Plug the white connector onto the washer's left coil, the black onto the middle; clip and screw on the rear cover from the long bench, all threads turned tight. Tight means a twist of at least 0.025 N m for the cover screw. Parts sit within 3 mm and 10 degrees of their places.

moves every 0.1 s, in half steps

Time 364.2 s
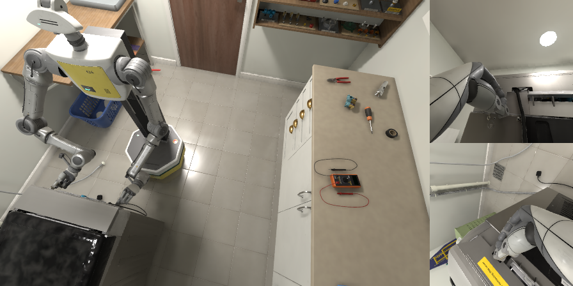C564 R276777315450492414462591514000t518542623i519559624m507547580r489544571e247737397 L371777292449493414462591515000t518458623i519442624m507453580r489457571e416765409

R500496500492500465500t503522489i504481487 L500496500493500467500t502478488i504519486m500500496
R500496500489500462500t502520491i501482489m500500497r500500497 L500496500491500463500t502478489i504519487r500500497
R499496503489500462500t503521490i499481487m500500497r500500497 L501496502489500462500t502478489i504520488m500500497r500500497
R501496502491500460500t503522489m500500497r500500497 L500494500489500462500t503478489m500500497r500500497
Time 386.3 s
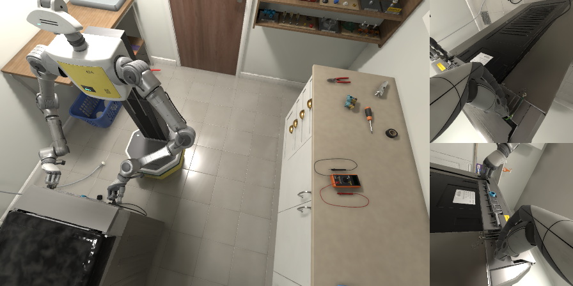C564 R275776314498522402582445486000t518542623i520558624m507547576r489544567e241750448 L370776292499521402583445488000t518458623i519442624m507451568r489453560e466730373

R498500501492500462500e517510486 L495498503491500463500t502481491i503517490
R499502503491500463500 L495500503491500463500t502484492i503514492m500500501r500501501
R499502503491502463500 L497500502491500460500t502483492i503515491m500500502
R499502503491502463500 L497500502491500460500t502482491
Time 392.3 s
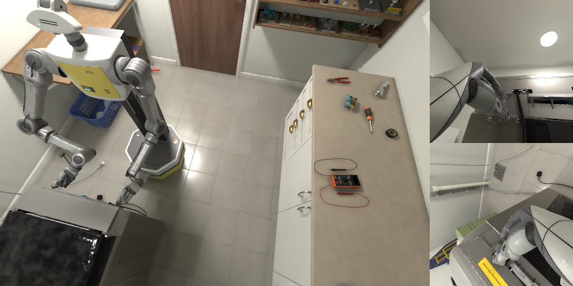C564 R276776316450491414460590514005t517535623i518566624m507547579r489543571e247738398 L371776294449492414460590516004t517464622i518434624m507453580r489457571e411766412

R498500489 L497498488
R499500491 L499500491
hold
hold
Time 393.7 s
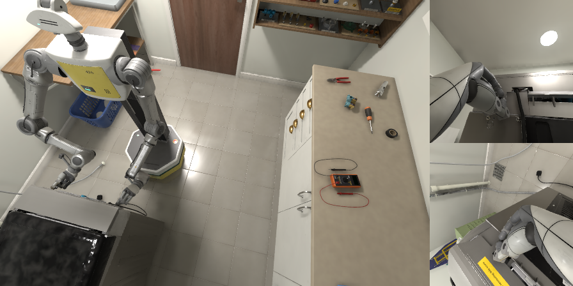C564 R276777314449491414460591514000t518540623i519561624m507547579r489543571e248737397 L371776292449493414460590516000t518460622i519439624m507453580r489457571e410765410

Rt501505500i500495500 Lt501496500i500505500
Rt500502499i500499499 Lt500499500i500501500
R498500501t501506497i501495497m500500499r500500499 Lt501494498i501505497m500500499r500500499
Rt501506497m500500498r500500498 Lt501486494i502512492m500500497r500500497
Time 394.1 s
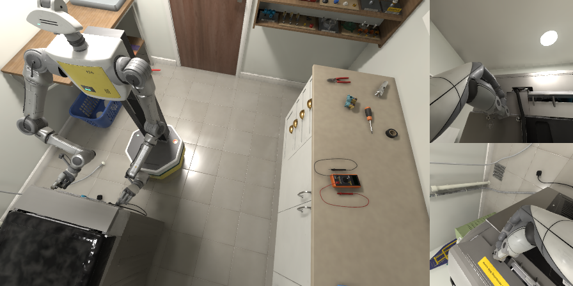C564 R276777314449491414460591514000t518542623i519559623m507547579r489543570e248737397 L371777292449493414460590516000t518459623i520442624m507453579r489456571e410765410

Rt501508497i501495498m500500497 Lt502479490i504518488m500500496
R500498500501500497500r500501498 L501498502498500497500t502479490r500500497
R500496500497500485500 L501496502495500484500t502478490i504519488m500500497r500500497
R500496500492500472500 L501496502493500471500t502478490m500500497r500500497
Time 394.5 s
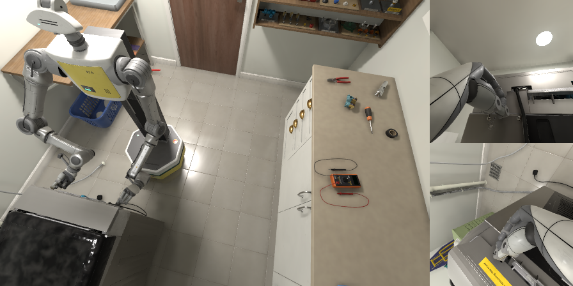C564 R276777314449494414467593513000t518542623i520559624m507547577r489544568e247737398 L371777292449495414467593514000t518459623i519442624m507453575r489456567e411765410

R500496500490500466500 L501494502492500465500t502478490m500500497r500500497
R500496500491500463500 L500494500491500463500t502478489m500500497r500499497
R500496500491500463500 L500494500491500463500t502478489m500500497r500499497
R500496500491498463500 L500494500491500463500t502478489m500500497r500499497
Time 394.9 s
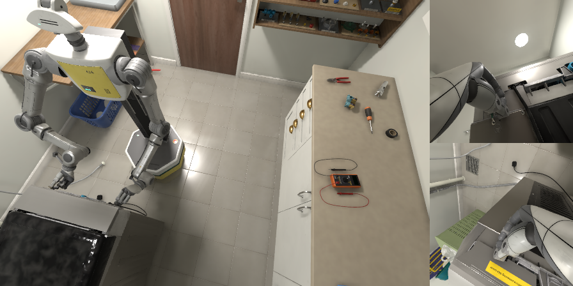C564 R276777314448502415492599507000t518542623i520559624m507547577r489544568e242737403 L371776292449504414493599509000t518458623i520442624m507453571r489455563e418765410

R498494501491498463500 L500494500489500464500t502478489m500500497
R498496501491500463500 L498494501489500464500t502478489m500499497r500499498
R498496501491500463500 L498494501491500463500t503478489
R498496501491500463500 L498494501491500463500t503478489m500499499r500498499
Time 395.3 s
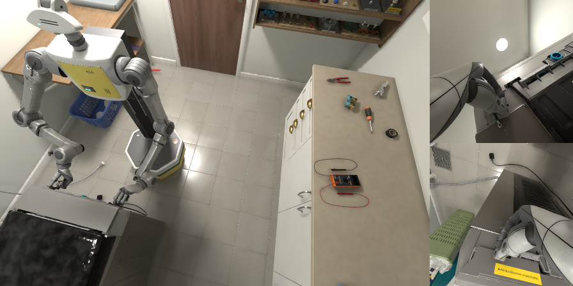C564 R276776314450510414519598501000t518542623i520559624m507547577r489544568e237736409 L371776292451512414520598502000t518458623i520442624m507452568r489454561e425765411

R497496499491500463500 L498494501491500463500t503478489
R497496499489500462500 L498494501491500463500t503478489
R497496499488498463500 L498494501491500463500t503478489
R497496499489498464500 L498494501491500463500t503478489
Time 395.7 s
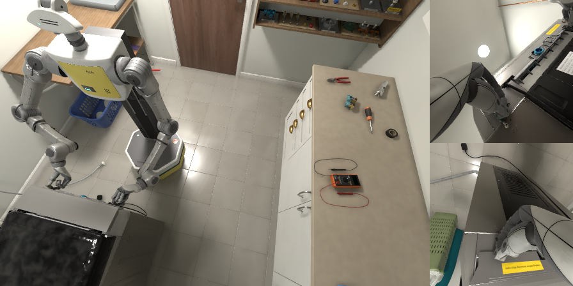C564 R276776314454517413544589494000t518542623i520559624m507547577r489544568e232736417 L370776292456519413546589496000t518459623i520442624m507452568r489453560e431764411

R497494499491500463500 L498494501490500466500t503478489
R498496501491500463500 L498494501490500466500t503478489
R498496501491500463500 L498494501491502463500t503478489
R497496499491500463500 L498494501491502463500t503478489
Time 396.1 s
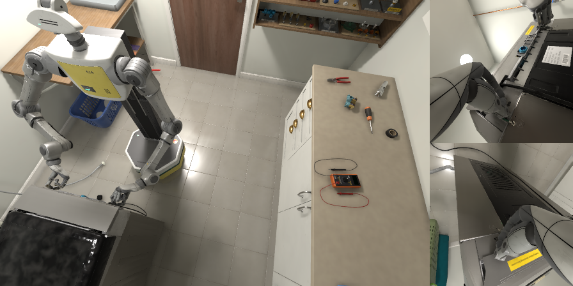C564 R276776314459524412566574489000t518542623i520559624m507547577r489544568e228736425 L370776292461525411568573491000t518459623i520442624m507452568r489453560e438762411

R497496499489500462500 L498494501492500465500t503478489
R497496499489498462500 L497494502490500466500t503478489
R497496499489498464500 L497496502489500464500t503478489
R497496499489500464500 L497496502491500463500t503478489
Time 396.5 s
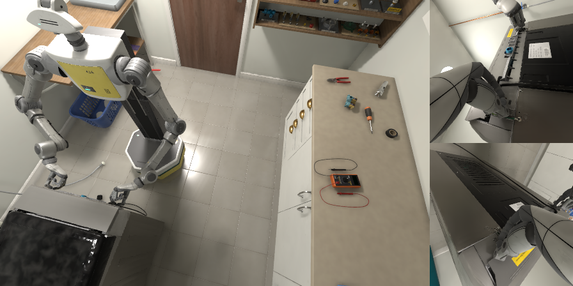C564 R276776314466528410584553485000t518542623i520559624m507547577r489544568e227737433 L370776292469528409584552487000t518459623i520442624m507452568r489453560e444760410

R497496499491500463500 L497496502491502463500t503478489
R497496499491500463500 L498496501492502465500t503478489
R497496499491500463500 L497496502492500465500t503478489
R497496499489500464500 L497496502492500465500t503478489
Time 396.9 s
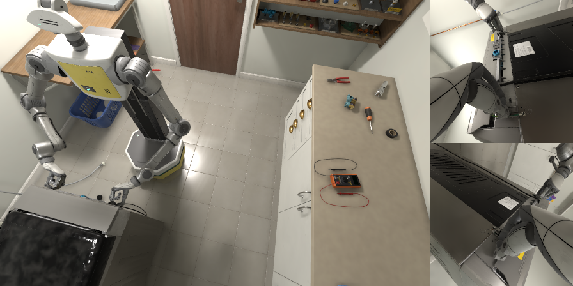C564 R276776314474530408595528483000t518543623i520559624m507547577r489544568e229740440 L370776292477530407595527485000t518459623i520442624m507452568r489453560e451756406

R497496499489500464500 L497496502491502463500t503477489i504520487
R497496499491500463500 L497496502491502463500t503477489
R497496499491500463500 L497496502492500465500t502477489
R497498499491500463500 L497496502492500465500t503477489
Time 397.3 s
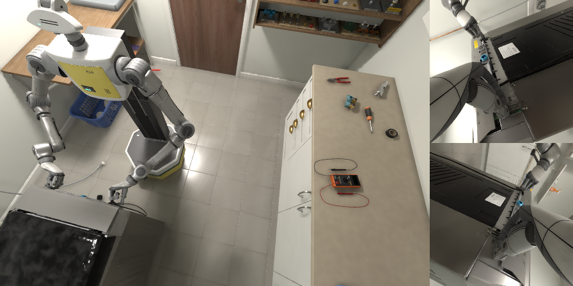C564 R275776314482530406598501482000t518543623i520559624m507547577r489544568e232744446 L370776292485530406599500485000t518458623i519442624m507452568r489453560e460749398

R497498499491500463500 L497496502491502463500t503477489
R496498500491500463500 L496496500491502463500t503477488i505521486
R497498499489502464500 L496498500492500465500t503477488
R497498499489502464500 L497498502493500464500t503477488
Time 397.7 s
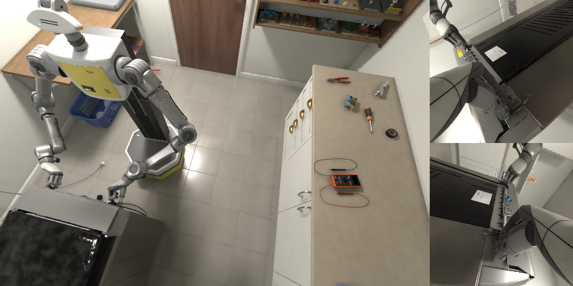C564 R275776314490527404595474482000t518543623i520559624m507547577r489544568e236747448 L370776292493526404595473486000t518458623i519443624m507452568r489453560e466738385

R497498499491500463500 L497498502493500464500t503479490i504518489
R496498500491500463500 L497498502492502462500t502483492i503515491m500500501r500501501
R496498500491500463500 L497500502492502462500t501487494i502511494m500500502r500501502
R498498501490500466500 L498500501493500467500t501491496i501507496m500501503r500501503
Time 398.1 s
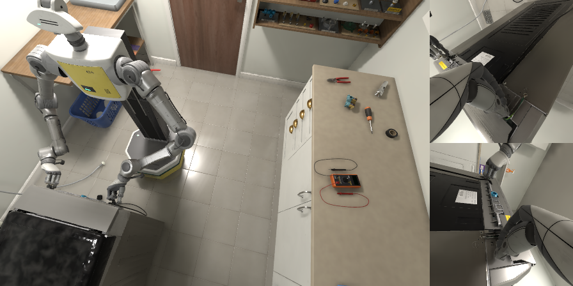C564 R275776314497523403584448485000t518543623i520559624m507547576r489544568e239749448 L369776292499521402584448488000t518458623i519443624m507452569r489454562e466727371

R498498501493500478500 L498498501496500479500t501493497i501506497m500501504r500501503
L498498501499500491500m500501505r500501504
Lr500501503
Lt501494497m500500503
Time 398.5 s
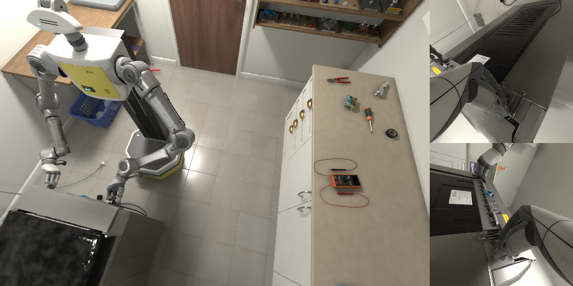C564 R275776314498521402581443486000t518543623i520559624m507547576r489544568e241750448 L369776292500520402581442488000t518458623i519442624m507453574r489455566e465724367

R500498500501500497500 L500498500501500497500r500501501
R500498500497500485500e503502491 L498500501497500485500
R500500500493500471500 L498500501493500471500
R500500500491500463500r500500499 L498500501491500463500
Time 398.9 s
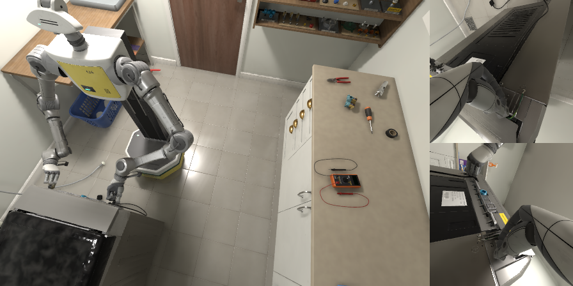C564 R275776314501518402572432488000t518543623i520559624m507547576r489544568e242751447 L369776292502516401572431490000t518458623i519443624m507453575r489456567e463722364

R500500500489500462500 L499502503491498460500
R501500502491500463500 L501502502492498462500
R503500501492500462500 L501502502492500462500
R503500501491500460500 L501502502492500462500r500500501
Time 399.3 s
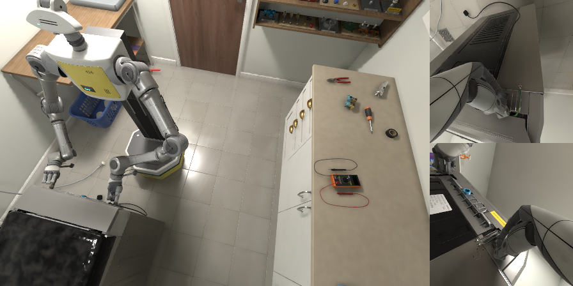C564 R274776314505511401550414493000t518543623i520558624m507547576r489544567e247754444 L369776292506509401550414495000t518458623i519443624m507453575r489456567e456720357

R503500501489500462500 L501502502492498462500
R503500501491500463500 L503502501491498463500r500499500
R506500501491500463500e530512476 L503502501491498463500m499500499r500499499
R506500501491500463500 L503502501491500463500r500500498
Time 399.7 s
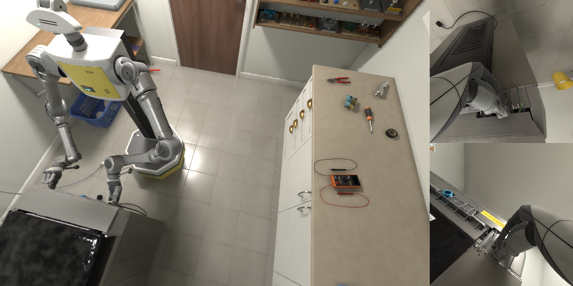C564 R274776314507502400525403500000t519544622i520557623m507547576r489544567e253757440 L369776292508500400525403502000t518458623i519443624m507453574r489455567e448720353

R506500501489500462500 L503500501492500462500
R507500500491500460500 L503500501492498462500t501493498r500500499
R507500500492500462500 L503500501491498463500
R507498500491500463500 L503500501489500462500
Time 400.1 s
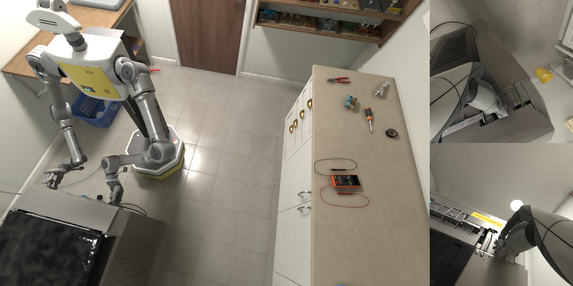C564 R274776314507494400497400506000t519544622i520557623m507547576r489544567e260760436 L369777292507492401497400508000t518458623i519442624m507453574r489455565e440721350

R507498500489500462500 L506500501491500463500
R510498501489500462500 L506500501491498463500t500495498
R510498501489500462500i500497499 L506500501491498463500
R510496501491500463500i500496498 L506500501491498463500r500500501
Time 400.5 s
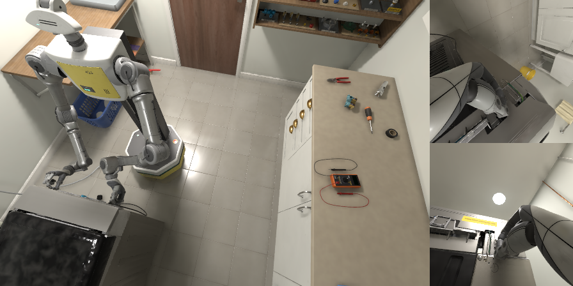C564 R274777314504485401470405513000t519544622i520557623m507547576r489544567e268762432 L369777292503484401470406515000t518457623i519442624m507453574r489455565e432723348

R510496501492500462500 L506500501491500463500m500500501
R510496501491500460500 L506498501491500463500t500495498
R510494501491500463500t502507498i501496498m500501499 L506498501492498465500t500495498r500500501
R509494499493500478500t502508497i501495497e517500482 L506496501495498477500t500495498m500500501
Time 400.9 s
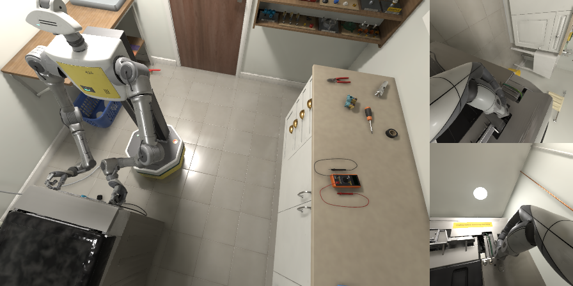C564 R274777314499480402447417518000t519544622i520556623m507547576r489544567e276763430 L369777292499477403447418520000t518458623i519442624m507453575r489455567e425724348

Rt501506498i501497498 Lt500495498
R507490500t500505498 Lt500494497
L503496501
R507490500499498498500t500504499i500498499
R508492502496498493500t500502500i500499500 L504496502498500497500t500497498i501503498m500500502r500501501
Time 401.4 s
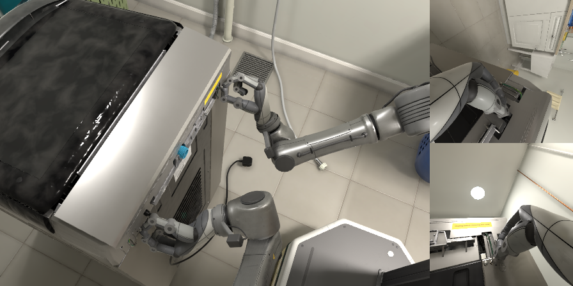C564 R508683382405479522529418550000t519544622i520556623m507547575r489544567e621669356 L467683293405477522531419550000t518457623i519442624m507453575r489455567e510630228

R500492492490500507500t500499500i500501500 L501496496491500506500t500503499i500497499r500501503e499496513
R501492490489500506500 L503496494490500504500t499507499i499493499m500500502r500501504
R504492490493500504500i500501500 L506498494492500503500t499508500i499493499m500500502
R509494489494498503500t500500499i500502500 L513500493t499508501i499495500m500500502
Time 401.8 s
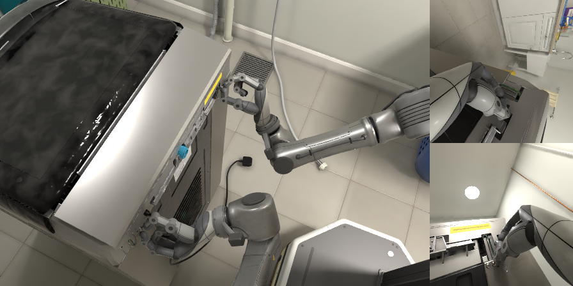C564 R509683382405477523532423555000t518540623i520557623m507547575r489544567e620669354 L467682293406476523533423555002t518462622i519436623m507453578r489457571e510630230

R513496487504498499500t500499499i499504500 L516500493504500499500t500503500m500500502
R514494492535500482500t500496498i499507500m500500501r500500501 L513498496535500485500
R507492499568500466500i499507500m500500502r500499503 L507494499569500468500t500499500
R503492503584500459500t499496500m500499503 L503492503585500458500
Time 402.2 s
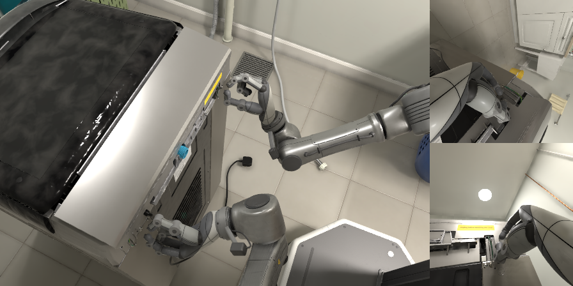C564 R510682380403484519522409535002t518537622i519564623m507547576r489544568e626669359 L469683292403481518524409534005t517465622i518434623m507454579r489457571e510629223

R503492503588498458500m500500503r500499503 L503492503588500458500m500499501
R503492500591498458500e558468586 L501490501589502459500e502482402
R503492497591498458500m500500502e559462585 L503490500589502459500
R501490496589498456500 L501490499588502458500
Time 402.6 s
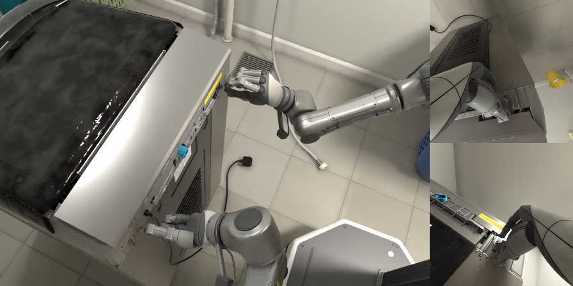C564 R510682380401504515493404473005t517536622i519566623m507547579r489543571e638663375 L469682292401502512495404472005t517465622i518434624m507453580r489457571e511627203

R501492496589498456500 L501490496589504459500
R501492496589498456500 L500490494589504459500
R500494494589498456500 L500492494591504458500
R500494494589498456500 L499494496589504459500
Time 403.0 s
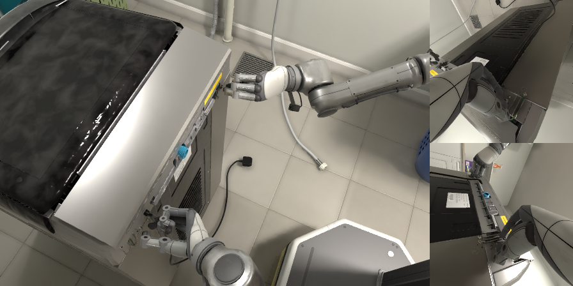C564 R510681379405522523468446422005t517536622i519566623m507547580r489543571e648656386 L469681293404522520471446421005t517465622i518434624m507453580r489457571e522631183

R500494494589500456500 L500496494589504459500
R500496494588500458500 L500498492588502461500
R500496494586500456500 L499502484588500461500
R499498496586500456500e442460555 L497504483588500461500e658614591
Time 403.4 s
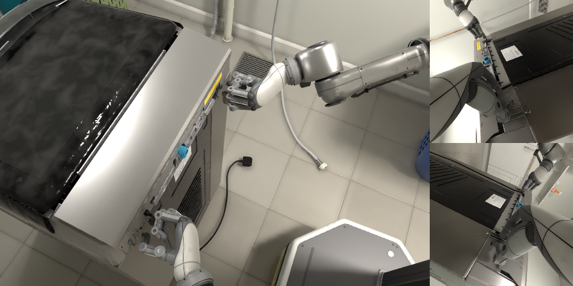C564 R510681379414530541462515409005t517536622i519566623m507547580r489543571e646649395 L469681293413532539464514408005t517465622i518434624m507453580r489457571e556657184

R499500496586500456500 L497504486591500461500e609574598
R499504496586500456500 L497504492591498461500
R499504496586502456500 L499504493589496459500
R499504496586502456500 L500504494589498459500
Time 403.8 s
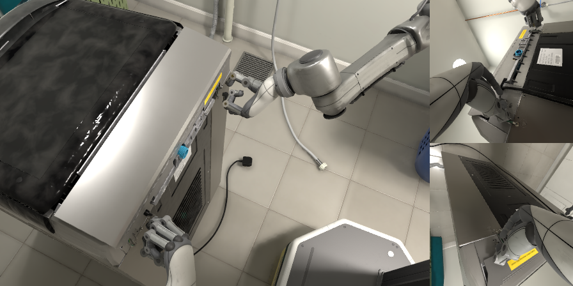C564 R510682379422522558476576439005t517536622i519566623m507547580r489543571e629643402 L469681291422525557478575437005t517465622i518434624m507453580r489457571e572668202

R500504494585502455500 L500504494589498459500
R500506494585502455500e393510463 L499506496588498458500
R500506494586502456500 L501506499589498456500
R501506496586502456500 L501506501589498456500
